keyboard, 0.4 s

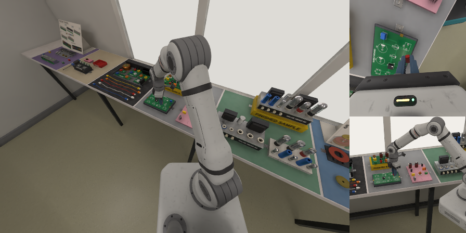R -95 594 576, 1 100 0, -8 0 -100, 10. Base. Head 0 53. Camera 682, 0 80 60, 100 0 0

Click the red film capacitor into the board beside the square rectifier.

> a55 f22 w36 e20 x10
